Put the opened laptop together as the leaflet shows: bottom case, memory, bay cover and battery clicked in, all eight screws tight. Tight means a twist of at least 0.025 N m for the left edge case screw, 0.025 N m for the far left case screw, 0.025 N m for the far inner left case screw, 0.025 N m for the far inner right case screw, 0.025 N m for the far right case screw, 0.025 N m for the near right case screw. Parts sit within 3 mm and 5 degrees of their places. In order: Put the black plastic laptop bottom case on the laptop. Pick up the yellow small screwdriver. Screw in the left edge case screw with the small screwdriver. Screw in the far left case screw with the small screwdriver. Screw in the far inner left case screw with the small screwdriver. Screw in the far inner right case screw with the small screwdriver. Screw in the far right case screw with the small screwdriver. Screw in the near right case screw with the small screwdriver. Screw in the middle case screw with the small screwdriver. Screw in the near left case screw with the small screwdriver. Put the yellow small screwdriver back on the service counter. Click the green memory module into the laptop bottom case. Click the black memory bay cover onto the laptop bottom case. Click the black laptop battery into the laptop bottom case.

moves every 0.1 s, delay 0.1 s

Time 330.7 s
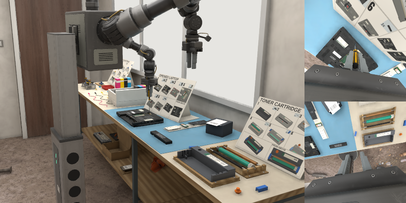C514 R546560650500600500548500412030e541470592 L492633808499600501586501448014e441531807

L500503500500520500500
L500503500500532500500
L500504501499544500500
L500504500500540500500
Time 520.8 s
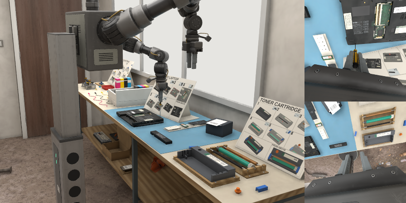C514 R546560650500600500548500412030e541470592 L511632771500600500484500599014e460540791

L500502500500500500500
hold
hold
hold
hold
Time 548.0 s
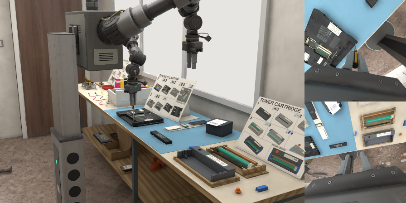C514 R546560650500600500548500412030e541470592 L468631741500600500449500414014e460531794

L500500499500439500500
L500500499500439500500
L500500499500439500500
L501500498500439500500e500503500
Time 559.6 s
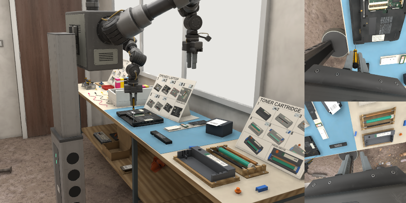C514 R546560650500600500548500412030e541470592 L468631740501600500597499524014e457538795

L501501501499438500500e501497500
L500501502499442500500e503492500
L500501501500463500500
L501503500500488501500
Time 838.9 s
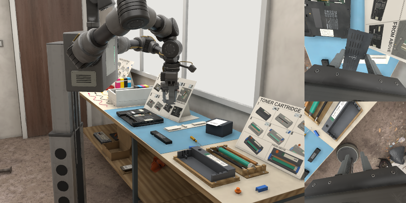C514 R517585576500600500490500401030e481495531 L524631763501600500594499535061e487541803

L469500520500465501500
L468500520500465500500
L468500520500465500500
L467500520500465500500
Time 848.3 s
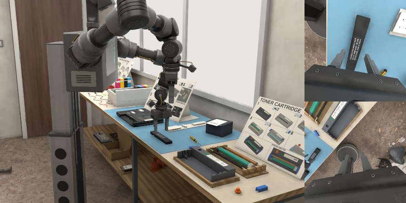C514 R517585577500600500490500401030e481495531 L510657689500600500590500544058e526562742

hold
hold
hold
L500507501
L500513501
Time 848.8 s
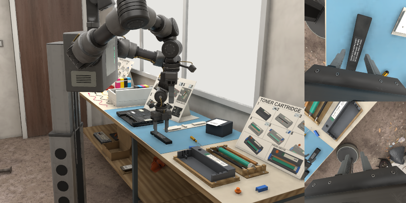C514 R517585576500600500490500401030e481495531 L510658689500600500590500544058e526564742

L499516502
L500513501
L500508500
hold
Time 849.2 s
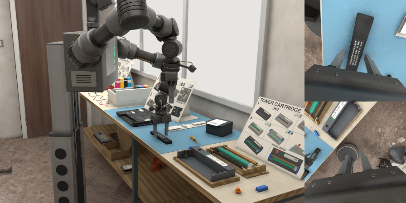C514 R517585576500600500490500401030e481495531 L510664690500600500590500544058e524568742

L499500500
L499500500500501500460
L500500501500500500460
L500500501500500500460
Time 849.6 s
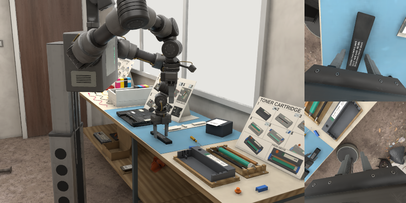C514 R517585576500600500490500401030e481495531 L510665689500600500590500544058e524568742

L500499500500500500460
L500499500500500500490
L500499500500500500490
L500499500500500500490
hold
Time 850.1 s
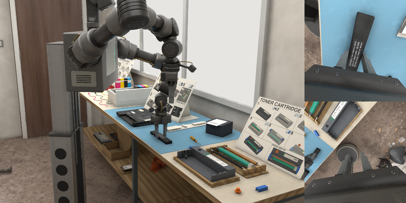C514 R517585576500600500490500401030e481495531 L510665690500600500590500544040e524568742

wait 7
L499486499
L499473500e507478500
L500463500e509470500
L500459500500500500500e510463498
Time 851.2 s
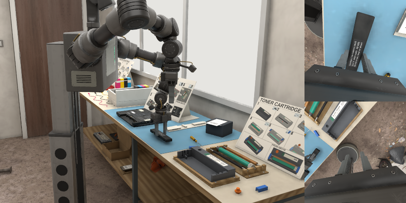C514 R517585577500600500490500401030e481495531 L510660690500600500590500544040e525565742

L500465499e509464495
L500476500e506472495
L500489500
L500495500
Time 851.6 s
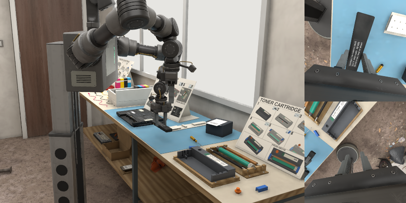C514 R517585576500600500490500401030e481495531 L510647690500600500590500544040e528552741

hold
hold
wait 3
L500500500
hold
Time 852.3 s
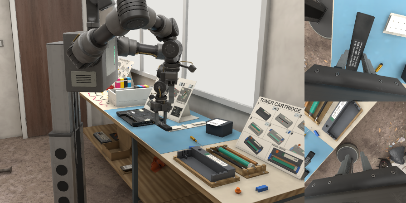C514 R517585576500600500490500401030e481495531 L510646689500600500590500544040e529551741

hold
hold
B496500505
B484500519
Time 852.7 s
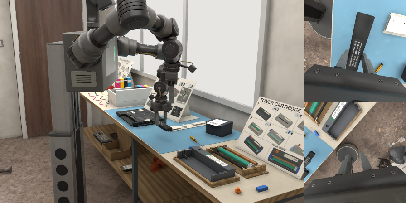C514 R517585577500600500490500401030e481495531 L510646690500600500590500544040e529551741

L498498501 B468499537
R495497503 B457498550
R492495505 L493497504 B454498554
B457498550
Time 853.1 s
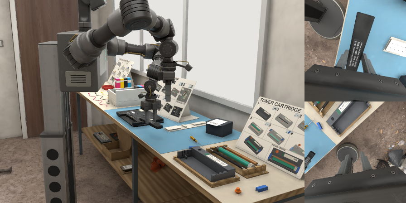C514 R512586590500600500502500400030e481496539 L491646701500600500584500554040e508551752

B467499538
R506504496 B484500518
L506501496
R506504497
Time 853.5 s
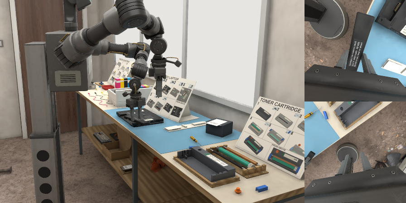C514 R505584601501600500511500401030e481495548 L474645710501600500579499562040e483551764

R502501499
hold
hold
hold
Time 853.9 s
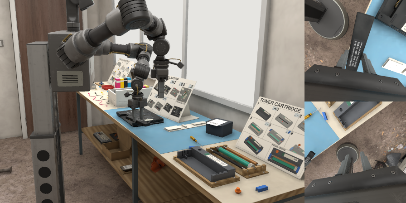C514 R506585600500600500511500401030e480495548 L476646709500600500579500562040e484551763

hold
hold
hold
hold
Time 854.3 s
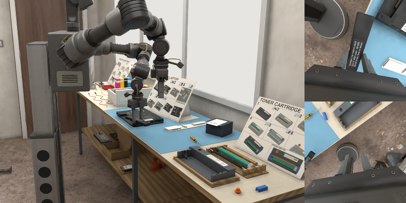C514 R507585600500600500511500401030e480495548 L476646709500600500579500562040e484551763

L499494501
L500490502500501500500
L503488504500505500500
L504487507500510500500
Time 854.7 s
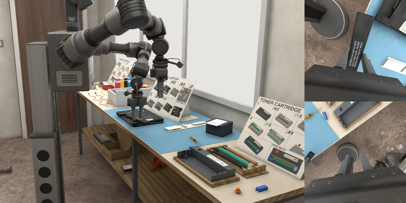C514 R506585600500600500511500401030e480495548 L476644710500600500579500561040e484550763

L505487511500517500500
L507487515500522500500
L509491520500528500500
L511496522500533500500
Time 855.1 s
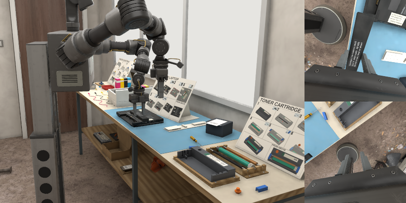C514 R506585600500600500511500401030e480495548 L478639714500600500592500538040e482545768

L512499523500535500500e490491518
L512499524501535500500
L511499525501535499500
L510499524500536499500
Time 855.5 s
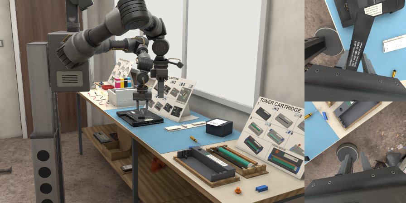C514 R506585600500600500511500401030e480496548 L483639724500600500600500491040e478542776

L508499524500536500500
L506499523500535500500
Re501500500 L504499522500536499500e488494515
Re501500500 L501500522500536499500e488493515
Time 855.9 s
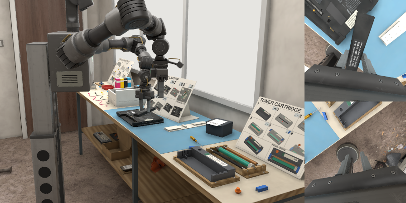C514 R506585600500600500511500401030e480496548 L486639734500600500582500443040e473540784

L498499522501536500500
L495499522501535500500
L492499521500536500500
L488500521500535500500
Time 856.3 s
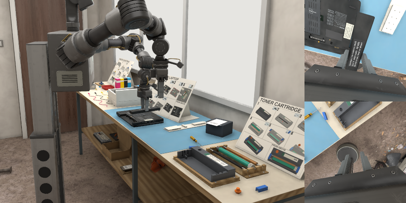C514 R506585600500600500511500401030e480496548 L485639743500600500544500410040e468538790

L485499521500536500500
L482499520500536500500e481496518
L479499519500536500500e481495517
L477500519500536500500e477501520
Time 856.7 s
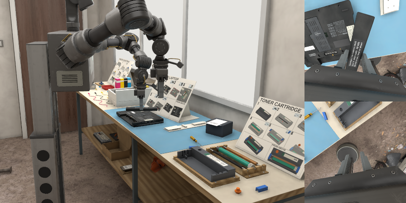C514 R506585600500600500511500401030e480496548 L479639751500600500495500400040e460537797

L476499518500536500500e472507522
L474499518500536500500
L474500518500535500500
L476502518501535500500
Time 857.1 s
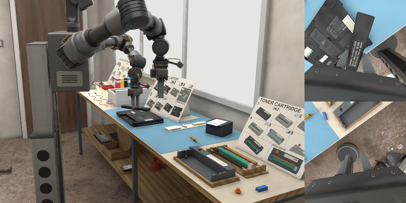C514 R506585600500600500511500401030e480496548 L469639758501600500447500415040e450539806

L478506515501532500500
L481511513500528500500
L484516511500521500500e480515508
L488518509500515500500e485516505
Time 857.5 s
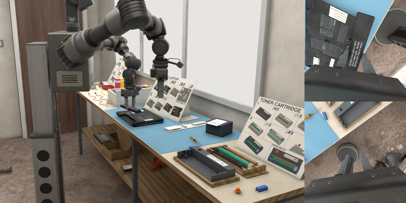C514 R506585600500600500511500401030e480496548 L461643764500600500417500445040e440541811

L492518506500509500500
L496517503500505500500
L499512501
L499508499
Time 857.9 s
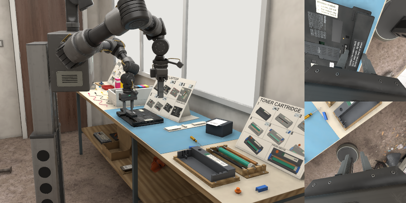C514 R506585600500600500511500401030e480496548 L458651767500600500411500455040e436547813

hold
hold
L500499500
hold
hold
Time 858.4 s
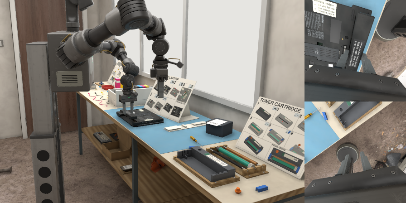C514 R506585600500600500511500401030e480496548 L458652767500600500411500455040e436548813

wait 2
L499503500500501500500
L499507500
L499509500
L499507500
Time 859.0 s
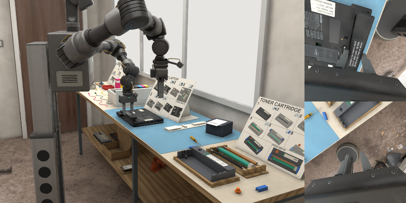C514 R506585600500600500511500401030e480496548 L458654767500600500410500456040e436549812

L499504500
hold
hold
hold
